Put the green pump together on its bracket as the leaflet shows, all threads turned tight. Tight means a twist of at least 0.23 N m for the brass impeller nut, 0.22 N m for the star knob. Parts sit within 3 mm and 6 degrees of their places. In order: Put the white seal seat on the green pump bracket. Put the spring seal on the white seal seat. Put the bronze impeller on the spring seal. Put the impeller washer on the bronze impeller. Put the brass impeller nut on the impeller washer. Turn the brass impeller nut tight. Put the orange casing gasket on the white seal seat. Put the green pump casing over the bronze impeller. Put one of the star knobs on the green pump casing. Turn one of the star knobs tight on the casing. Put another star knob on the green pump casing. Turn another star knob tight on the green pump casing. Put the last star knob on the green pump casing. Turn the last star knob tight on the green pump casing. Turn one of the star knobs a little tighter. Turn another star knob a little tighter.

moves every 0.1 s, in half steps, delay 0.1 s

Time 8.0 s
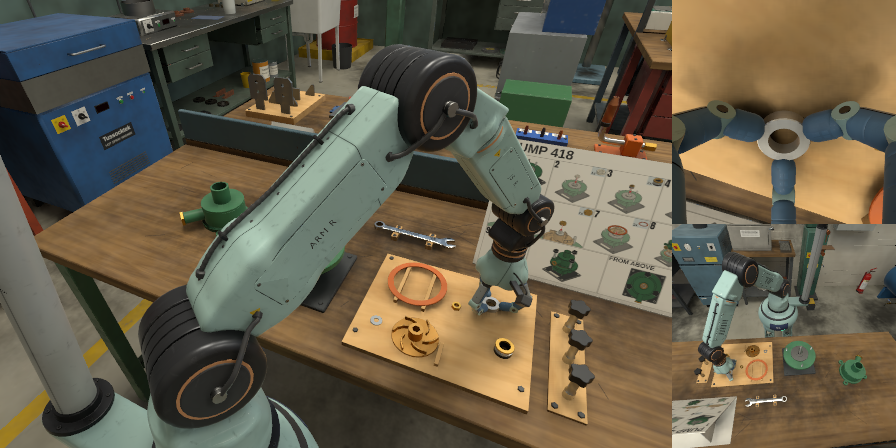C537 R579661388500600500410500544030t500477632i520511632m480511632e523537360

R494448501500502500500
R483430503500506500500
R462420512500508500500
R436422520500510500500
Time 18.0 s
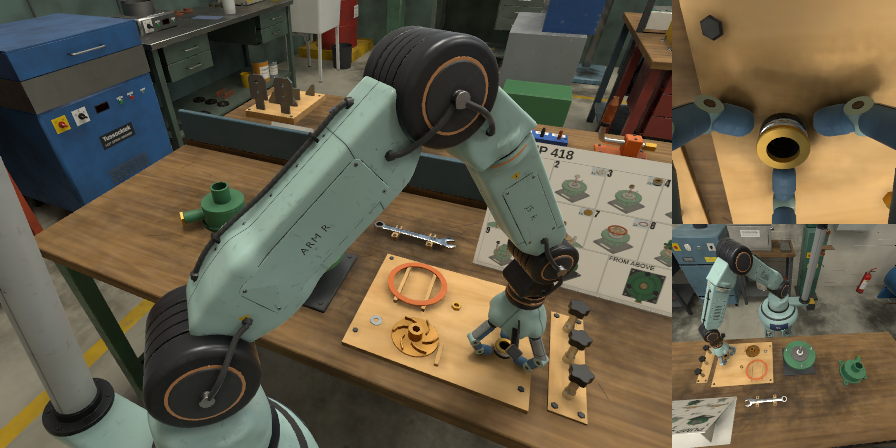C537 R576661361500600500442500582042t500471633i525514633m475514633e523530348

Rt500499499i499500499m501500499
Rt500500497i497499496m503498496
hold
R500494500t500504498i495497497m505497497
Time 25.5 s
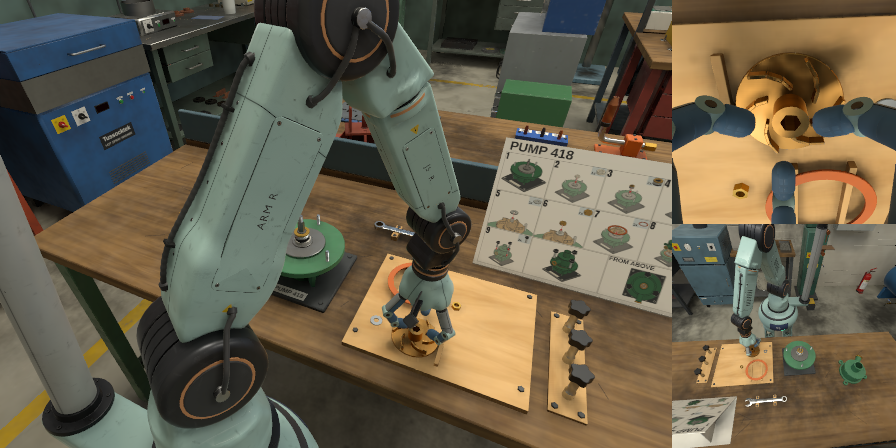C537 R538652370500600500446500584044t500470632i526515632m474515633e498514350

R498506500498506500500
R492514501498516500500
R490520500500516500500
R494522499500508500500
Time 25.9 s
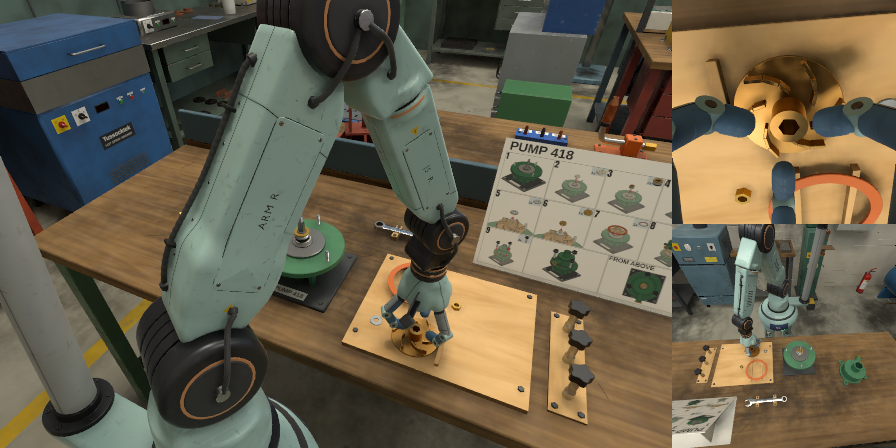C537 R537654370500600500451501587044t500470632i526515632m474515633e499515351

R498520500500504500500
R500510500
hold
hold
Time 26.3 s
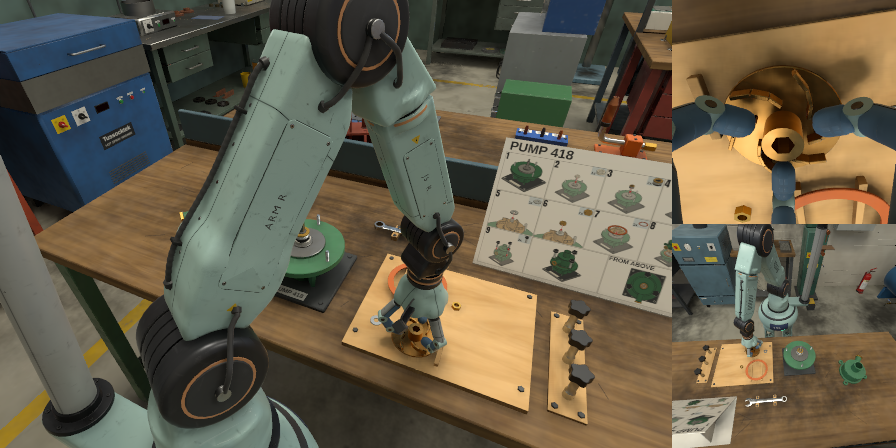C537 R536658370500600499455500589044t500470632i526515632m474515633e501517352

Rt500506500i496498500m504498500
hold
Rt500505500i496498500m504498500
Rt500503500i496498500m504498500
Rt500503500i496498500m504498500
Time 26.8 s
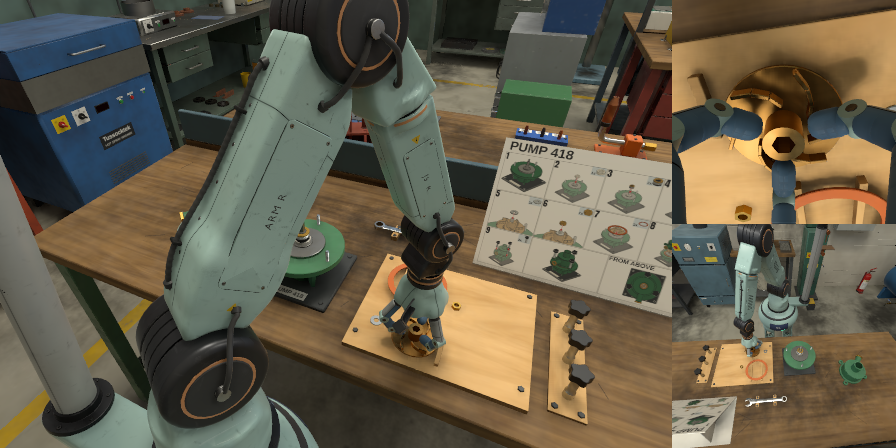C537 R536658370500600500455500589035t500476632i523513632m478513632e501517352

Ri496498500m504498500
Rt500503500i496498500m504498500
Rt500503500i496498500m504498500
Rt500503500i496498500m504498500
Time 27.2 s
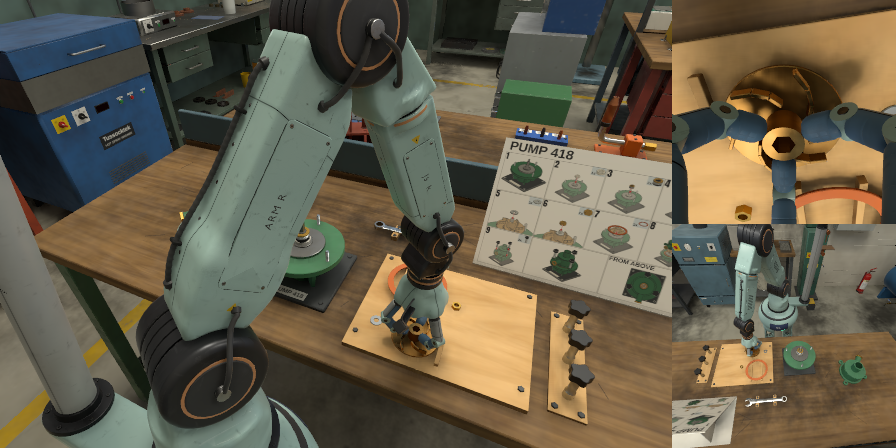C537 R536658370500600500455500589026t500479632i518511632m482510633e501517352

Rt500499500i498499500m504497500
Rt500501499i497498498m503498498
Rt500505496i492495494m508496494
Rt500509495i489493492m511494492
Ri489494493
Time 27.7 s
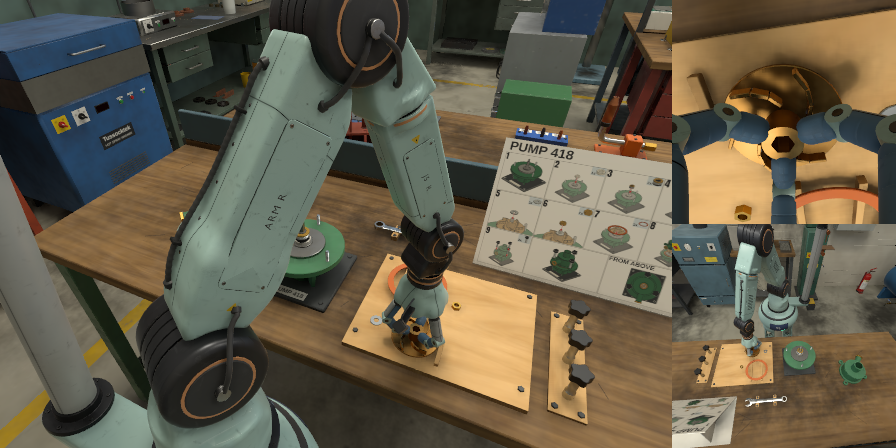C537 R536658370500600500455500589021t500480632i516509632m485509632e501517352

R500496500t500507496
R500486500m510494493
R500474500t500507496i489494493
R498462500m511494492
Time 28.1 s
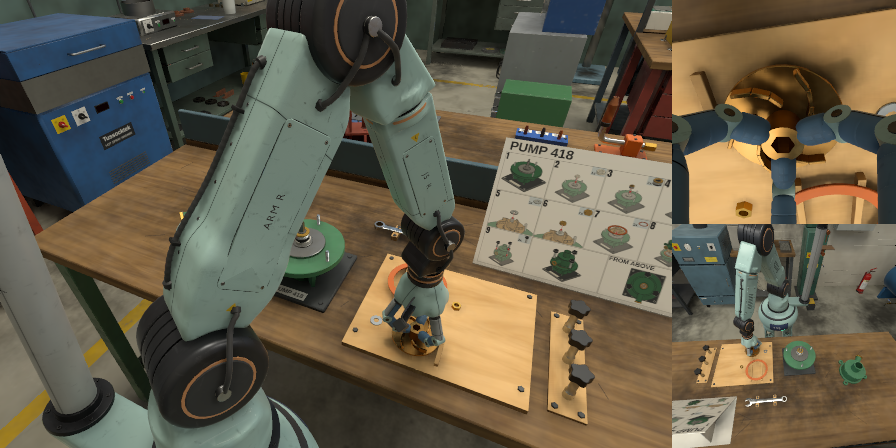C537 R536657370500600500455500589020t500481632i515509632m485508632e501516352

R495448503500502500500t500508495i489493492m512494491
R486430512500506500500
R474418522500508500500
R458420536500510500500
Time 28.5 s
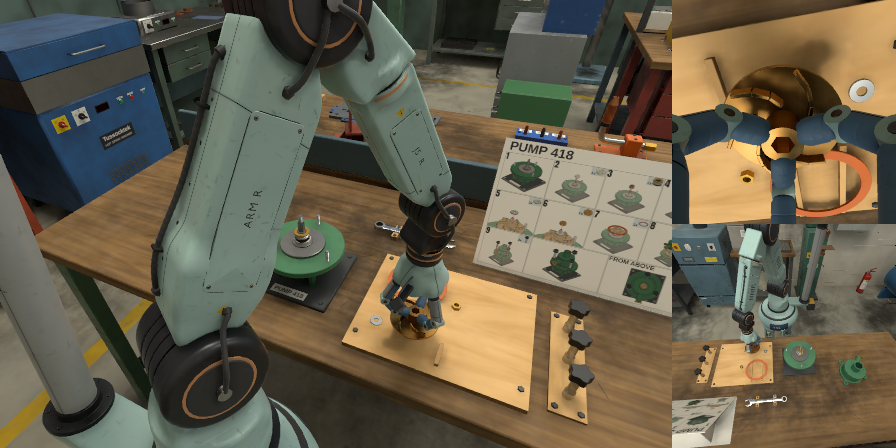C537 R534643372500600500457500590020t500481632i515509632m485508632e492511347

R441432549500512502500
R429446564500512502500
R420454570502514500500
R416458571502516500500
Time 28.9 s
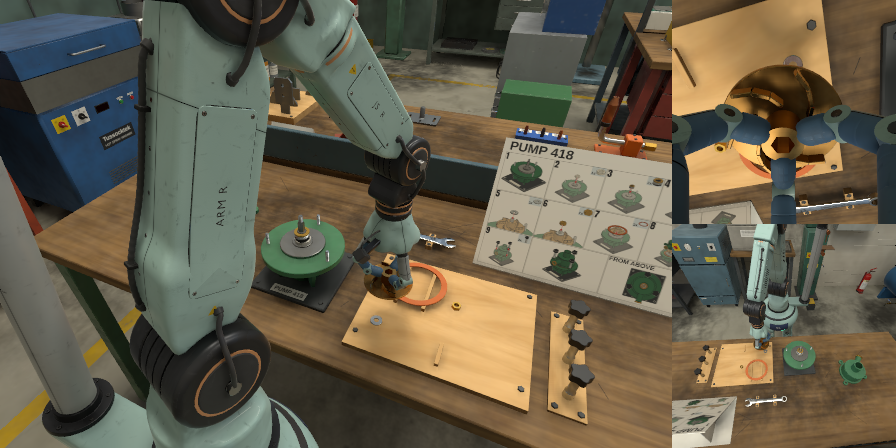C537 R523631382500600499465501593020t500481632i515509632m485508632e478505341

R415458573500516502500
R413458575500514502500
R415460573502514502500
R415458575502514502500
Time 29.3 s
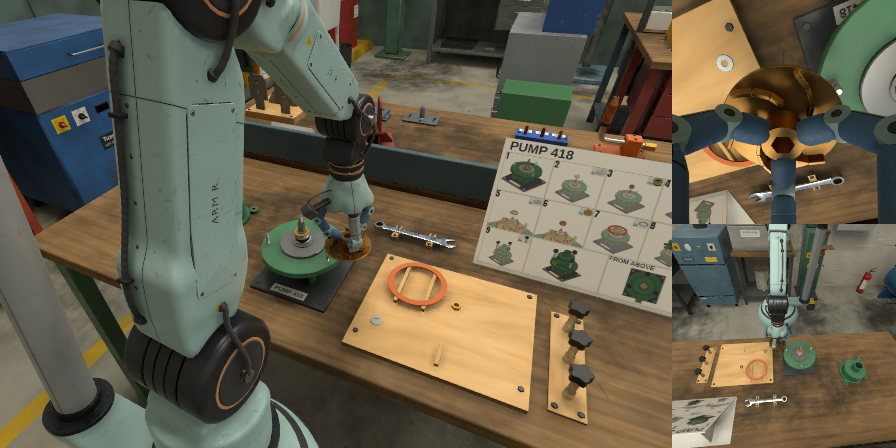C537 R505621397501600499476501597020t500481632i515509632m485508632e471503339

R417458574502514502500
R420466570502512502500
R432478560502510502500
R455504539
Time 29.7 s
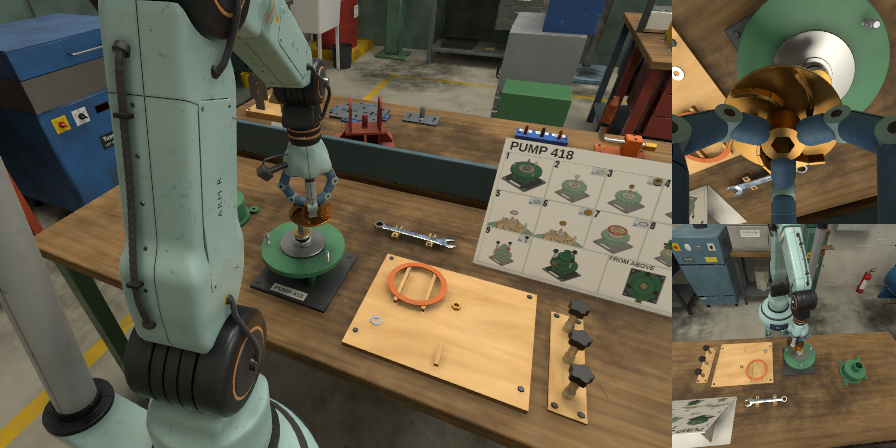C537 R486613413501600500486501599020t500481632i515509632m485508632e469504341

R476526521502502502500
R491522509500502502500
hold
hold
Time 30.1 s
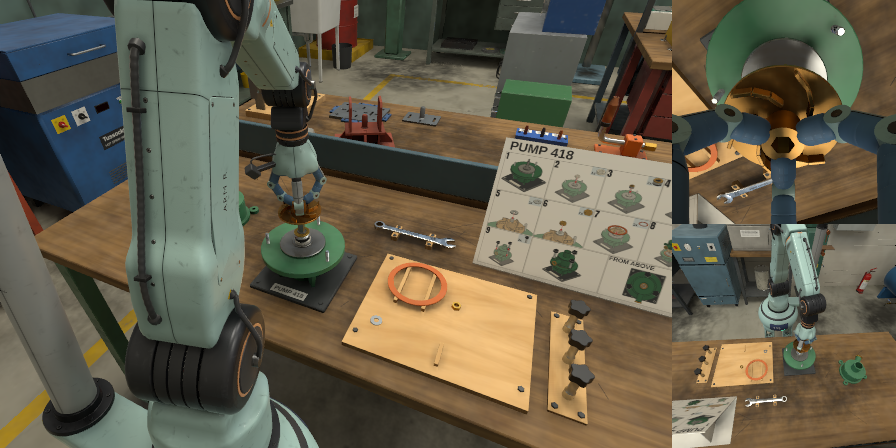C537 R480616419500600499489501599020t500481632i515509632m485508632e469505347

R500498500502500500500
hold
hold
R502510500500494500500
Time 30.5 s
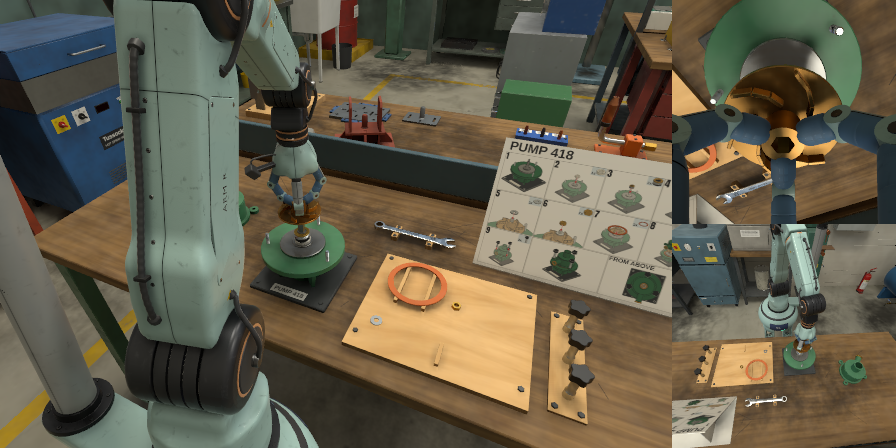C537 R480616419500600500489500599020t500481632i515509632m485508632e469505347

R502520500498490500500
R500524500
R500524500
R500524498
